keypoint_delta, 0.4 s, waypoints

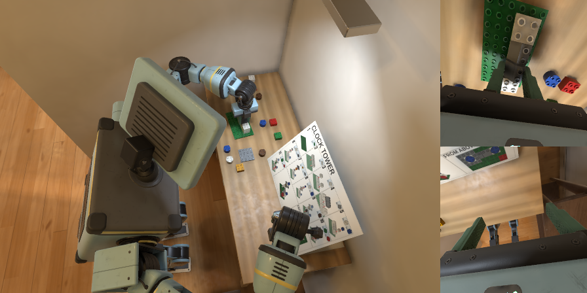R 164 912 176, 0 100 0, 13 0 -99, 110. L 83 1069 752, 1 100 0, 96 -1 28, 31. Base. Camera 1116, -2 87 50, 100 3 0

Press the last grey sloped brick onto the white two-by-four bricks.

R500500500 L500510500471500492530500509 B500500500
